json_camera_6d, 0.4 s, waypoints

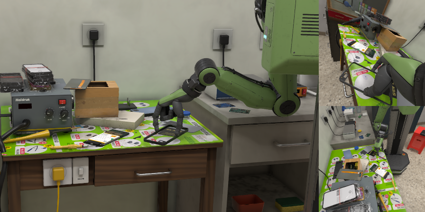R 23 73 1673, -12 99 10, -86 -15 48, 38, tips 15 10 125, 15 82 125, 6 45 63, -10 41 57. Camera 527, 3 -97 -25
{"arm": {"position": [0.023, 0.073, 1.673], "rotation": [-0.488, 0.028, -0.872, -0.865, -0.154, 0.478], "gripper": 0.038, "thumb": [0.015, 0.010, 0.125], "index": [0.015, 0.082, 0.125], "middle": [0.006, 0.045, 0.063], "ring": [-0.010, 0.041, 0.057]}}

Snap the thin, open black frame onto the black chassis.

{"arm": {"position": [-0.044, 0.062, 1.670], "rotation": [-0.467, 0.036, -0.883, -0.877, -0.150, 0.457], "gripper": 0.022, "thumb": [0.015, 0.023, 0.124], "index": [0.016, 0.070, 0.124], "middle": [0.006, 0.045, 0.063], "ring": [-0.010, 0.043, 0.056]}}
